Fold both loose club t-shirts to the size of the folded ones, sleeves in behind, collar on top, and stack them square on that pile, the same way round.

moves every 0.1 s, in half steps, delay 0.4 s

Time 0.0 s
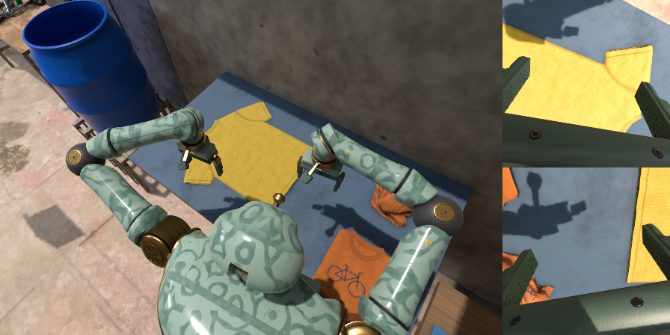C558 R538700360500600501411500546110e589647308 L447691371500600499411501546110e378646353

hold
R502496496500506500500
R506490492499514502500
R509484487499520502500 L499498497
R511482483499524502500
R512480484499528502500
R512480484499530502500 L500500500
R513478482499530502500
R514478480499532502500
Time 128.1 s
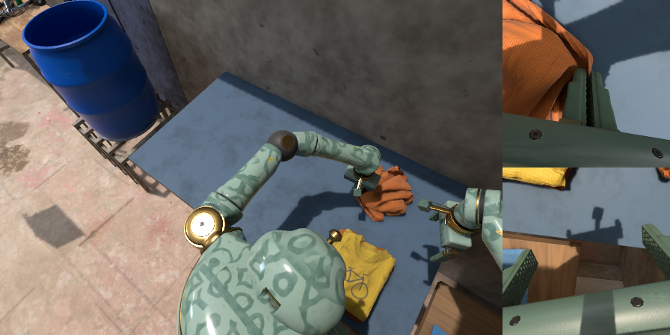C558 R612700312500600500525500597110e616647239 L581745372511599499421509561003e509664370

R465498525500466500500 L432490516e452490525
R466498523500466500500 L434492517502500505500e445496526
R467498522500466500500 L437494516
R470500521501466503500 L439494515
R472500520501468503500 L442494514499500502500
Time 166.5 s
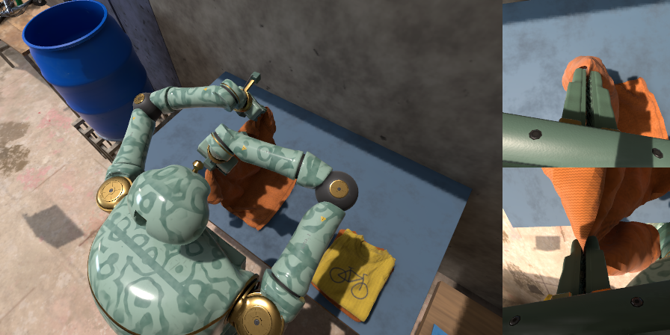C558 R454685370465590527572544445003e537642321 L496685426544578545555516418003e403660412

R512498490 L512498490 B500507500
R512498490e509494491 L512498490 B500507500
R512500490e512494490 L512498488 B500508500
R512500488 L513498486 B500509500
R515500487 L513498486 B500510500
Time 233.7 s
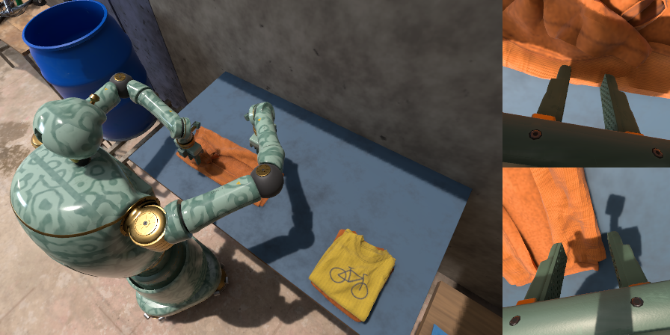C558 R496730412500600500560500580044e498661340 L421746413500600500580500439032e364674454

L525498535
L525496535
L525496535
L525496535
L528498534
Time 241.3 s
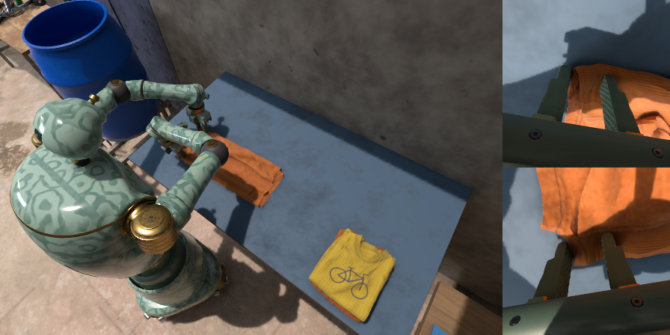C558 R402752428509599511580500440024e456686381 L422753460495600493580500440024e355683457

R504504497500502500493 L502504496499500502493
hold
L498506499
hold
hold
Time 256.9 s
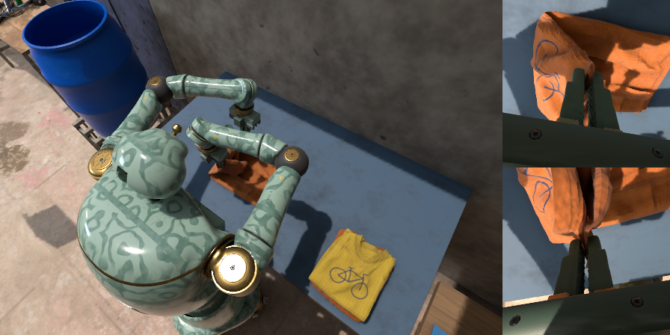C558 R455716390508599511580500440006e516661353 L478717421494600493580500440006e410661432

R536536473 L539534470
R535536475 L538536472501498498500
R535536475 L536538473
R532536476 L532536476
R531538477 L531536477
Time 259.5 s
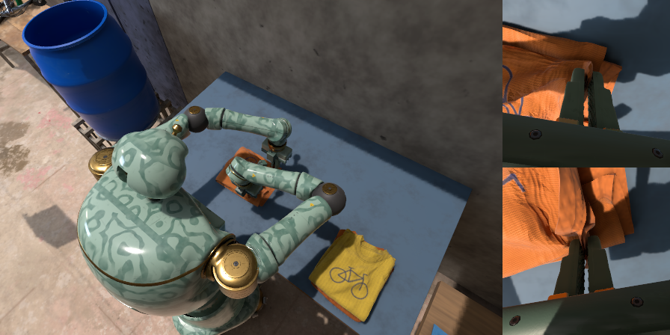C558 R481744372508599511580500440006e540677333 L505744402495600493580500440006e437680414

R510502489 L504500495
R510502489500500500522 L508500493500500500515
R515502487 L515502487
R520502486501500498516 L520502483500500500516
R522502482 L523502480
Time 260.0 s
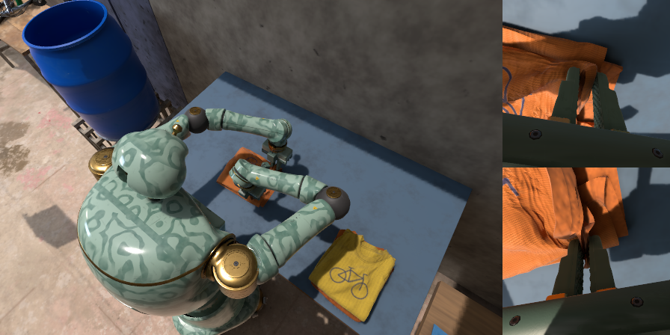C558 R484744370508599512580501440015e542677330 L506745402495600493580499440015e438680413

R525500481500500500514 L525502481500500500514
R525500481 L525500481
R525502481 L524500478
R525500481 L524500478
R523498480500500500503 L525498481500500500503
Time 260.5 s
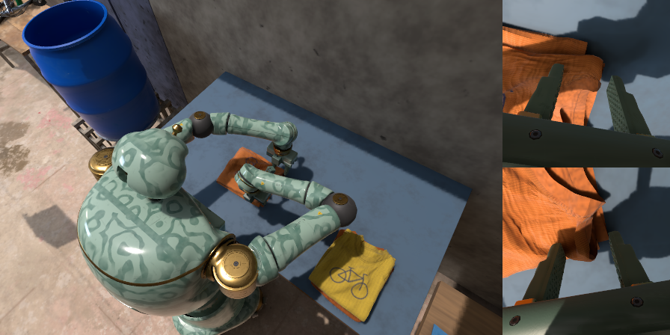C558 R489745366508599512580500440059e545677325 L511746398495600492580500440059e442681409

R522492482 L521492484
R519484485498500499505 L519484485500500500505
R512472490 L512470490
R504458495 L504458495
R496448503 L496448503e494466517
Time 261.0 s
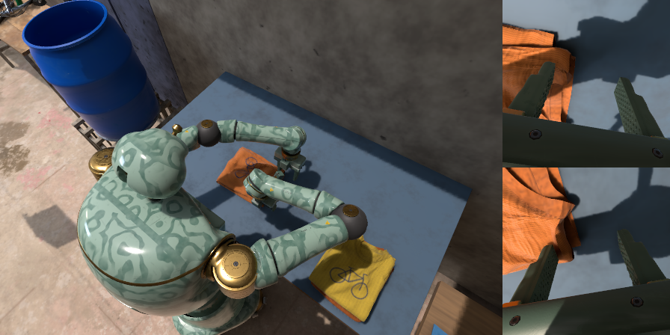C558 R497745361508599512580501440064e551676315 L518745392494600492580500440063e450681397

R491446505 L490444506
R492464503 L491464505
R497486501500500500503 L497486501500500500503
hold
R500500500
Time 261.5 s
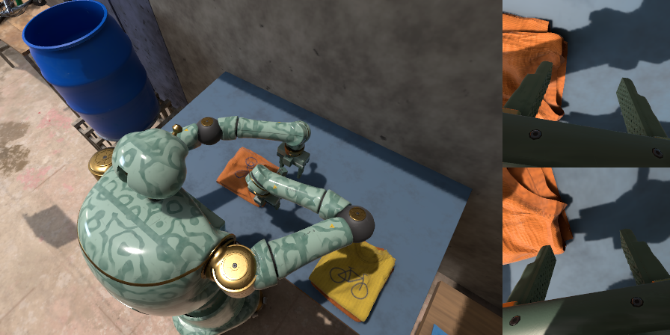C558 R498735360508599511580500440069e552670313 L520735392495600493580500440068e451676397

hold
hold
hold
R489506508501500503500 L485506508502500501500
R478514518502500505500 L471514517505502504500
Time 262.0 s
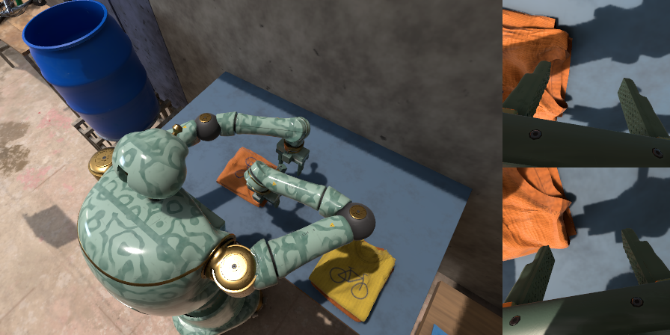C558 R497732360508599511580500440072e552668313 L519732392495600493580500440071e450673399

R472520524504500506500 L466520523505502507500
R473526523504498506500 L466526523505500507500
R479532516505498507500 L471530517506500505500
R483536512504500506500 L478534514505500504500
R488538507502500505500 L488540507503500504500
R493540505 L493542505
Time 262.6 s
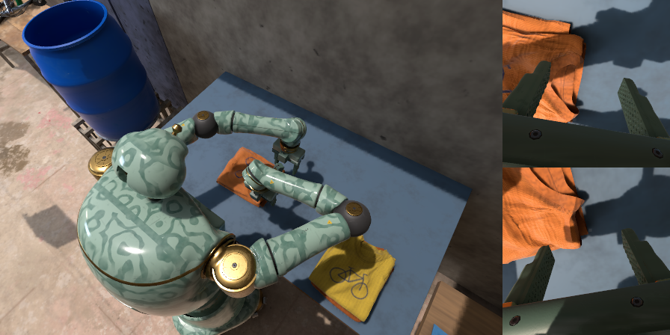C558 R493735364505599513580503440072e550671317 L514735395492600495579504439071e447674403

R496540503 L496540503
R497534501 L497534501
R498518499 L498520499
R498506499
hold
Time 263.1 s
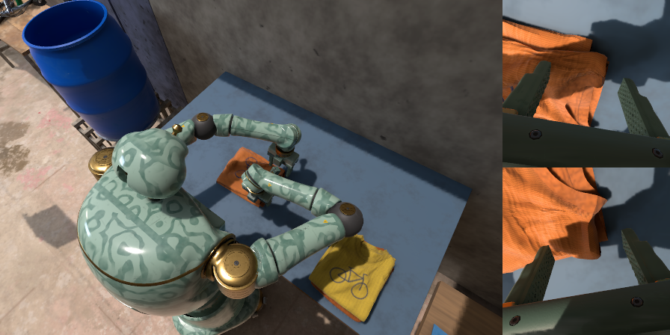C558 R490745367500599515580509441072e548679319 L509745398488599498579509439071e445680405

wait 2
L498500499
R500502500 L498502499
R500504500 L498506499
R500506500 L500506500
R497506501 L497506501
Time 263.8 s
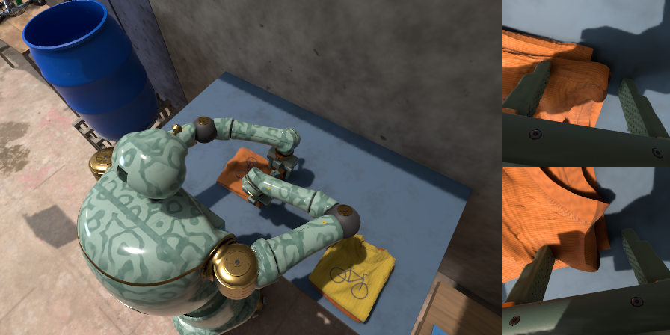C558 R489750367500599515580509441072e548682319 L509750399488599499579509439071e445683404

R491504505500500500487 L492506503500500500487
R490502506 L488504505
R490502506500500500484 L489500508500500500487
R490502506 L490500506
R490502506500500500489 L490502506500500500488
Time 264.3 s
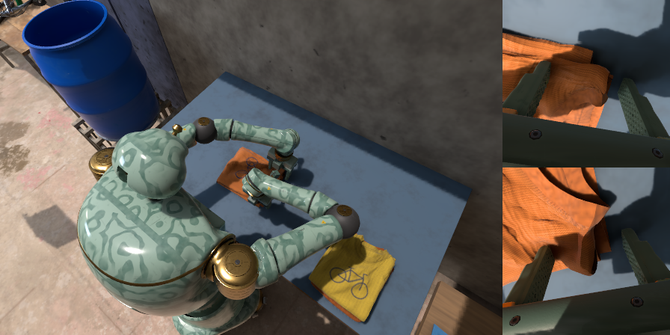C558 R489751368500599515580509441072e547683319 L509752399488599499579509439071e445684404

R489502508 L489504508
R490502506500500500490 L490504506500500500489
R487502509500500500490 L487502509
R483502512500500500490 L483504512500500500490
R486502511500500500490 L484504510500500500490
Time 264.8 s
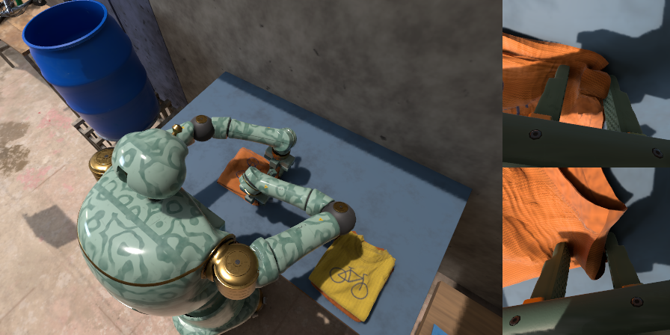C558 R486752370500599515580509441036e546684322 L506752401488599499579509439035e442684407

R493504505500500500491 L491506505500500500492
R497504501500500500491 L496506503500500500492
R500504500500500500495 L497504501499500502495
R500504500500500500495 L497506501499500502495
hold
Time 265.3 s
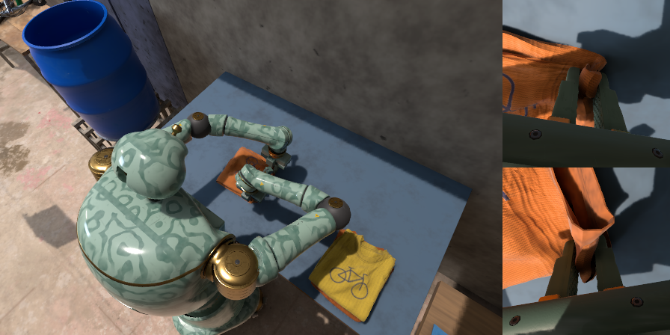C558 R483752372500599515580509441011e543685326 L503752403488599499579509440009e439684411

hold
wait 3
R500492500496500498500 L499492502499500497500
R499478502495500496500 L496478503497500496500
R496468503496502494500 L496466503495500496500
R495460502496502494500 L496460503495500496500
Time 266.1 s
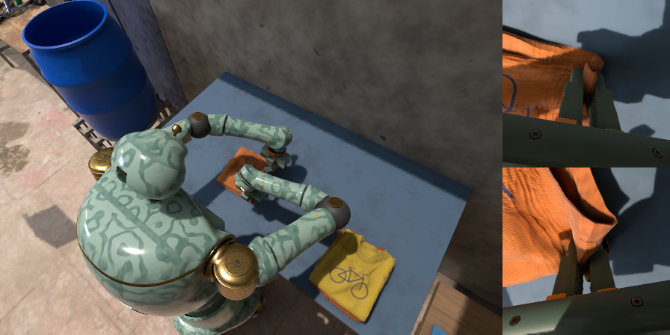C558 R483751372500599516580509441008e543685326 L502752403488599498579509440007e439684411

R495458502494500495500 L497458501496500494500
R496460503494500495500 L496458500496500494500
R496464505495500496500 L496462503495500496500
R496468503497500496500 L497468501497500496500
R498480499 L498482499
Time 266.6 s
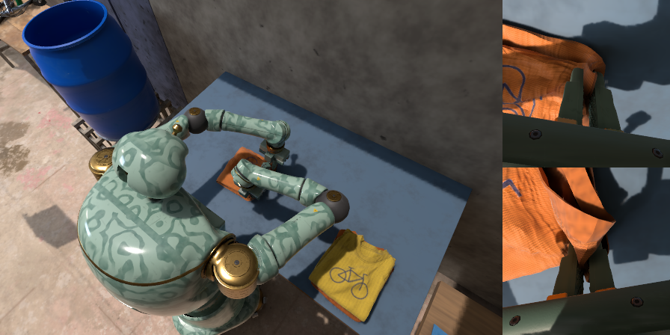C558 R482745373504599513580505440008e542680329 L502746404491599496580505440007e436681414

hold
L500498500498500499500
hold
hold
hold
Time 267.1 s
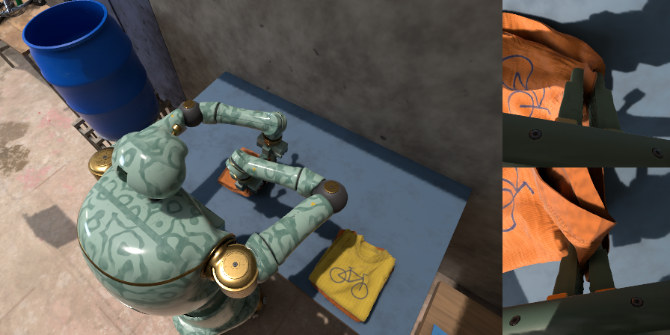C558 R481737374507599509580500440008e540673333 L501737404495600494580500440007e433677418

hold
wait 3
R490484506 L495484502
R483468512500498500500 L490466506500498500500
R480460514 L488456510500496500500
R480458513500496500500 L488454510
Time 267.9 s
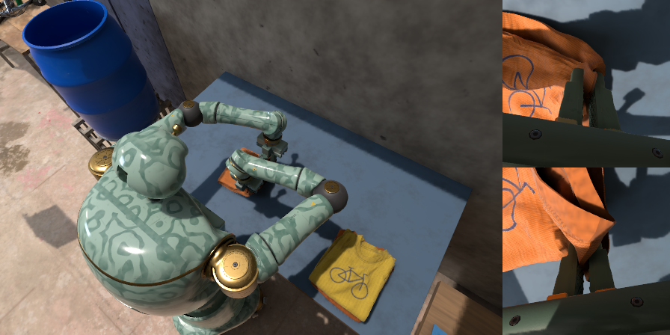C558 R482737373507599509580500440008e540673333 L501737404495600493580500440007e433677418

R484454510501496498500 L487452509500496500500
R485452508500496500500 L485450508
R486448506500496500500 L484446510499496502500
R491444505500494500500 L486444506499494502500
R498440499500488500500 L484438505500488500500
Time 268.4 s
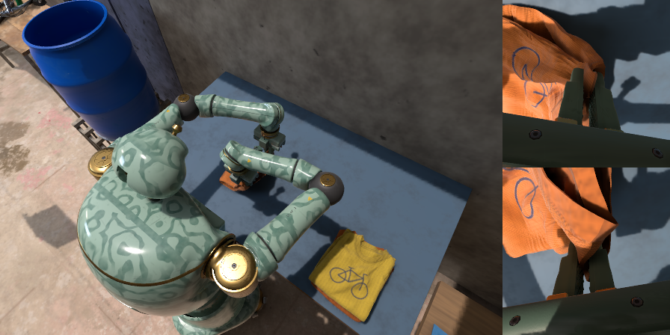C558 R477728377507599509581500442008e537669337 L499728406495600493581500441007e431672421

R503436495500482500500 L481434506500482500500
R504432491500478500500 L479430503500478500500
R507432486500476500500 L479430501500476500500
R511436483500474500500 L481436497500476500500
R513446482498474499500 L486446493499474502500
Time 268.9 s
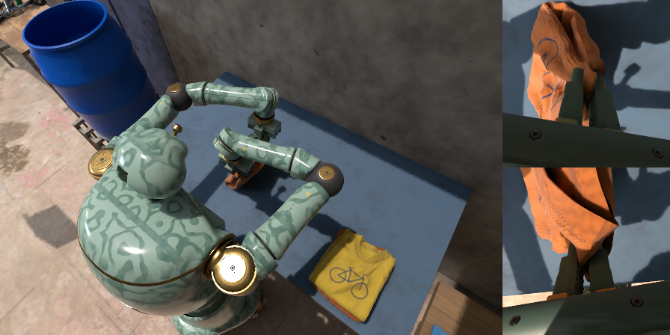C558 R475712378507599510585500448008e535659338 L495712409496600493585500448007e427662423

R518456482498472499500 L490456488499472502500
R521462479500470500500 L494464486500470500500
R525470477500470500500 L494470481500468500500
R528472474500468500500 L493470479500468500500
R532474471499468502500 L493472474500468500500e492462489
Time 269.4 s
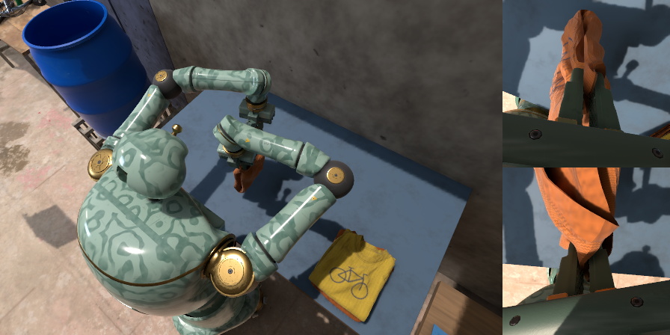C558 R478696374504599511595499469008e538648332 L490696408497600492595500469007e421649424

R535474470499468502500 L492476471500468500500e492464489
R535478470498468499500 L493478470500468500500e489468490
R536480471498468499500 L492480471500468500500e492470489
R536482473500470500500 L491482469498470499500e490468488
R535484475500470500500 L492482467498470499500e493470488
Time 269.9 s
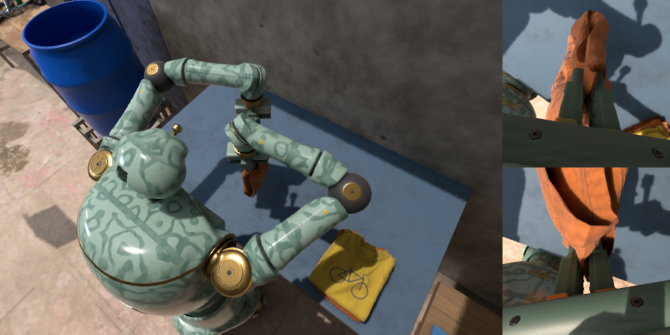C558 R486688367500599512600500498008e544643321 L488688403500600492600500498007e418639423

R533484478500470500500 L493482470500470500500e495472487
R532484480498470499500 L493484470499470502500
R530484479498470499500 L495486469499470502500
R529486481500470500500 L499486466500470500500
R529488483500472500500 L498488463500472500500
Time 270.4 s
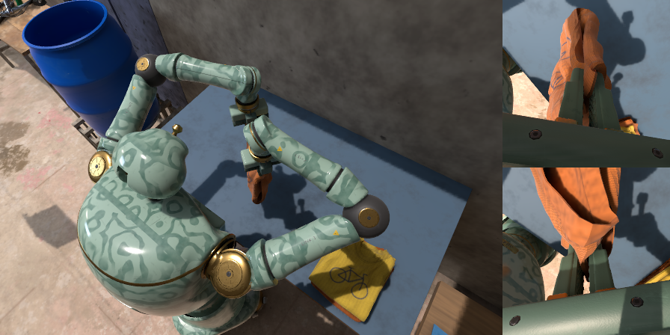C558 R496683360497599512596500527007e550642307 L486683395503600492596500527007e416631420

R529488483500472500500 L498488463500472500500
R527488482500474500500 L500488464500474500500
R526490484500474500500 L502490465500474500500
R523490485500476500500 L502492465500476500500
R522492486500478500500 L502492465500476500500
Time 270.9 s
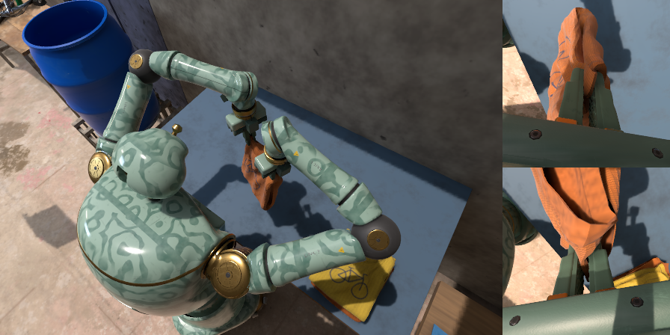C558 R504679355494599510585500553007e552642296 L485680386504600493585500552007e415623415

R522494486498478499500 L502492465500478500500e509488482
R522494486498478499500 L502494468498478499500e512498490
R519494489500480500500 L503494470498480499500e511500492
R516494490500484500500 L502496474500484500500e512498490
R510496494500490500500 L500496482500490500500
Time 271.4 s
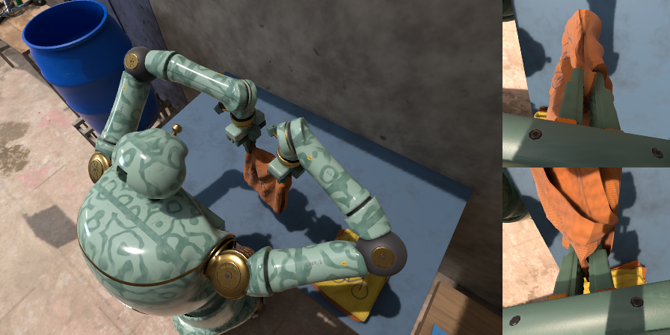C558 R511677351491599508571500570007e553642288 L486677376506600494571500571007e417617409

hold
hold
hold
hold
hold
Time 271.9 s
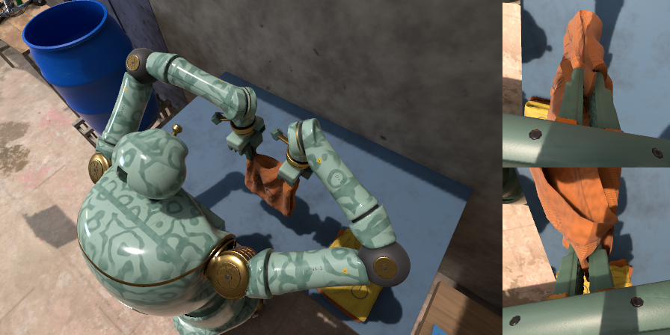C558 R516676348490599507560500580007e553642283 L487676370507600495560500580007e419616406

hold
hold
hold
hold
hold
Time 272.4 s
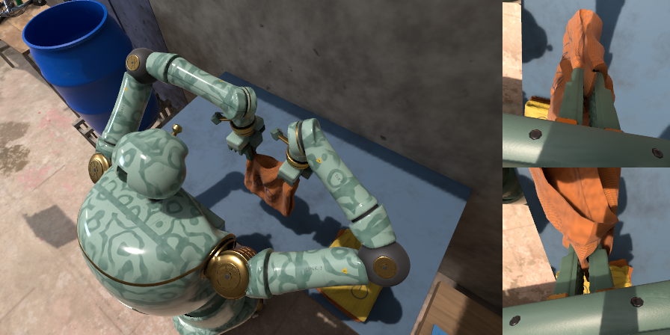C558 R515676348490599507560500580007e553642284 L486676370507600494560500580007e419616406

hold
hold
B499497500
B498491500
B496485500
B494480500
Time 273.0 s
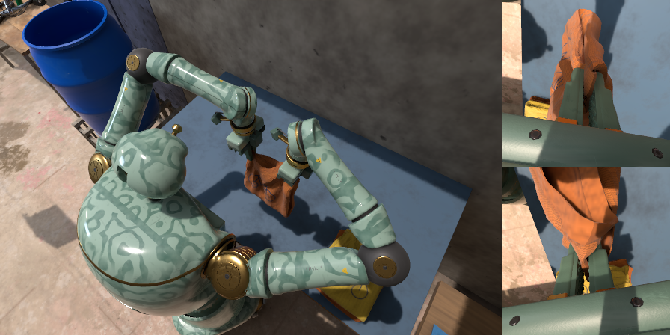C558 R515676348490599507560500580007e553642284 L486676370507600494560500580007e419616406

B493475500
B491470500
B490466500
B489462501
B488458501
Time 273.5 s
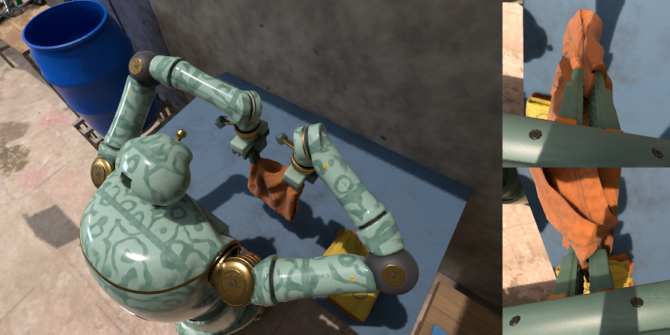C558 R519676344490599507560500580007e557642279 L490676365507600494560500580007e423616401

B487455500
B487453500
B487453500
B486452500
B486452500
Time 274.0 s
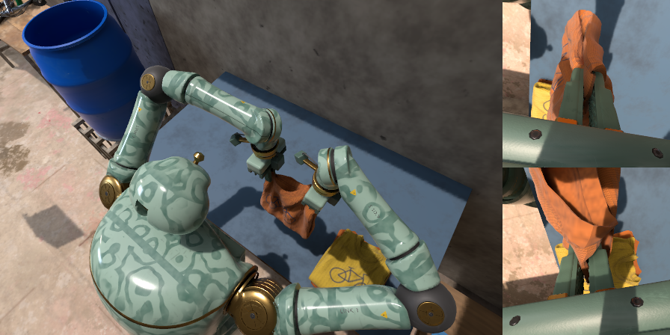C558 R531676328490599507560500580007e569642263 L502676349507600494560500580007e434616385

B486453501
B487453500
B487455500
B488459500
B489463500
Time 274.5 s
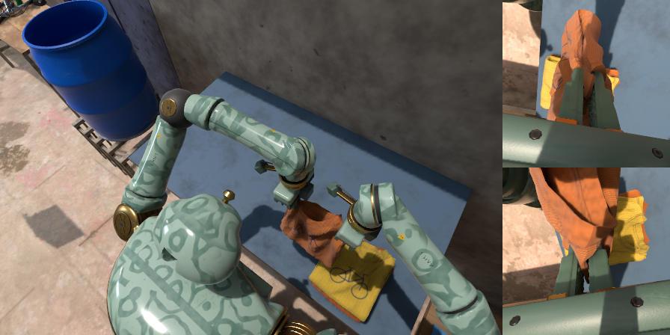C558 R547676306490599507560500580007e585642241 L518676328507600494560500580007e450616364

B491466500
B492471500
B493476501
B494481500
B496486500
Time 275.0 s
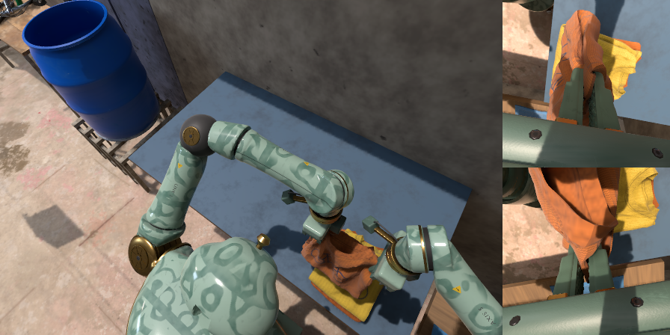C558 R561676286490599507560500580007e599642221 L532676308507600495560500580007e465616344

B498492500
hold
hold
hold
hold
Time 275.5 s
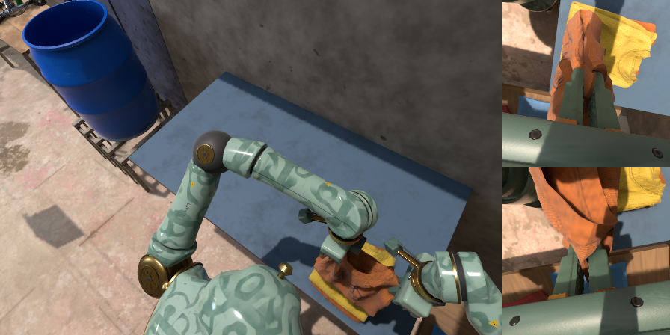C558 R569676276490599507560500580007e607642211 L540676297507600495560500580007e472616333

hold
hold
hold
hold
hold
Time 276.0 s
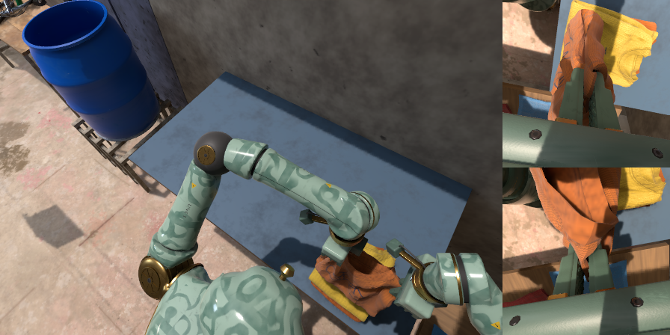C558 R569676275490599507560500580007e607642211 L540676297507600494560500580007e473616333

R498508499 L496508498
R496518500 L492518498
R496522500 L491524500
R494524499 L492524498
R494524499 L491526496
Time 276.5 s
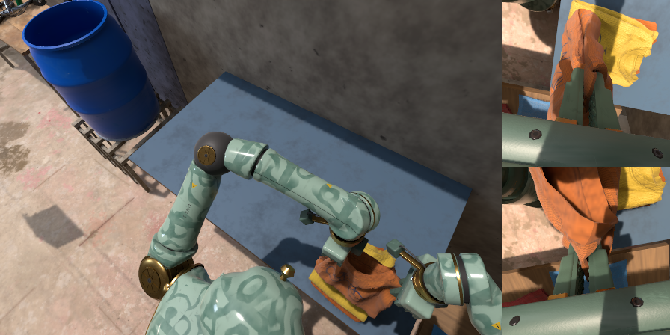C558 R569676275490599507560500580007e607642211 L540676297507600495560500580007e473616333

R493526496 L490526493
R493528492 L489528490
R491528487 L489528486
R490530488 L493532488
R495532493 L495532493
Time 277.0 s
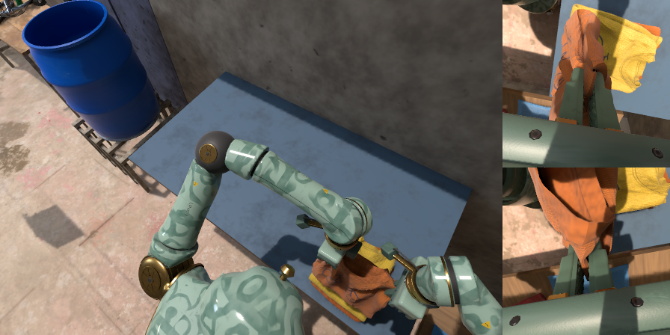C558 R568682276490599507560500580007e608645211 L538683297507600494560500580007e473619335

R500534500 L500534500
R505534504 L504534506
R510532512 L509532513
R512530517 L513530520
R515526523 L517528524
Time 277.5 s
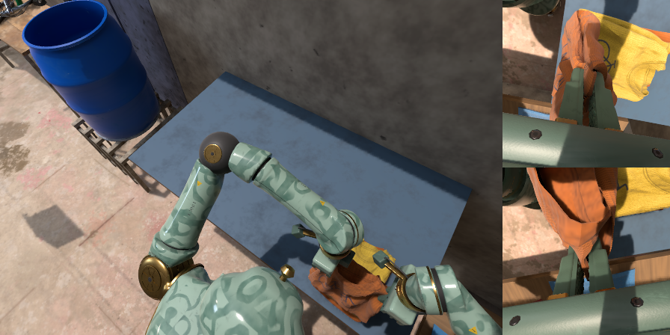C558 R566691273491599507560500580007e609650210 L536691294507600494560500580007e474621337

R518526527 L519526525
R518526527 L519526525501498498500
R517528524 L517528524
R516528521 L517528524
R515528523 L515528523
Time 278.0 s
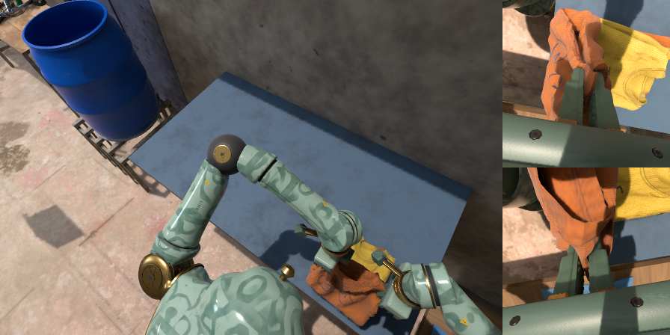C558 R569699277490599507560501580007e610654211 L539700298507600494560501580007e477627339

R515528523 L516528521e510516503
R516528521 L516528521
R516528521 L516528521
R516528521 L515528523
R516526521502500501500 L516526521
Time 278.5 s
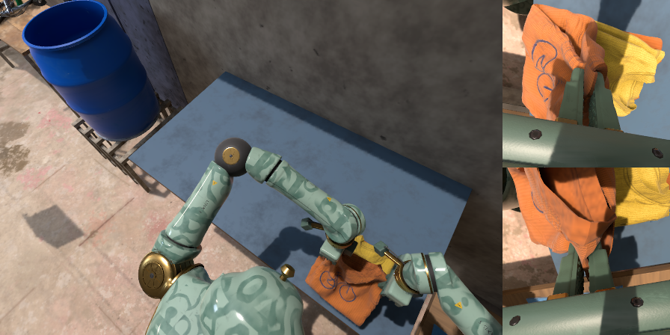C558 R574707284490599506560501580007e611657215 L544708305507600494560500580007e480634342

R514526520 L514526520
R513526520 L514526520
R513526520 L513526520
R514526518 L514524518
R512522517 L513524515
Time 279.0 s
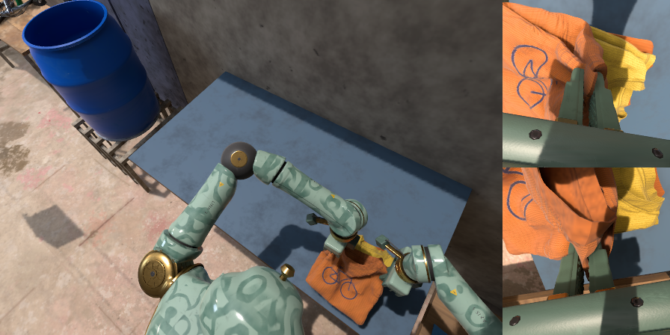C558 R579715290490599507560501580007e611661219 L549716311507600494560500580007e483640343

R510522516 L513522515
R511522514 L512522517
R511522514 L510520516
R511520514 L509520513
R509518513 L509518513
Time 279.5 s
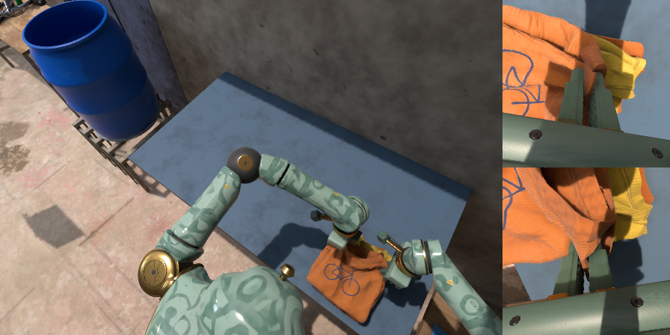C558 R583722295490599507560501580007e610664223 L553723316507600495560500580007e485647344

R508516511 L506516510
R504508506 L504508506
hold
R498498499
hold
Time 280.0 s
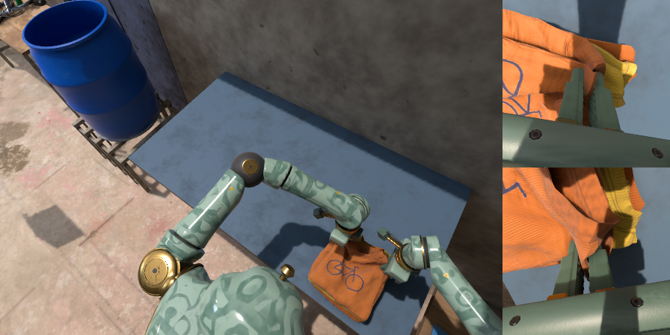C558 R586729300490599507560501580007e610667226 L556729320507600495560500580007e487652344

hold
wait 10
R503504504 L503504504
R507508508501498498500 L508508506
R506508510 L507508508
R505506509500500500508 L505506507500500500510
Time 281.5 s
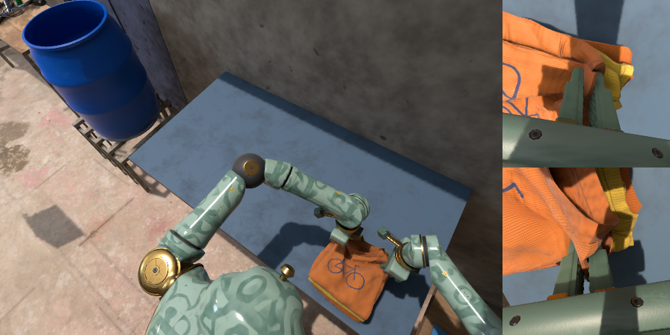C558 R587730300490599507560500580007e610667227 L556730321507600495560500580007e487653344

R504502506 L505502507500500500508
R505500507500500500516 L505500507500500500513
R509498513 L509500513
R513498520500500500515 L514500518500498500522
R517498524 L517498524
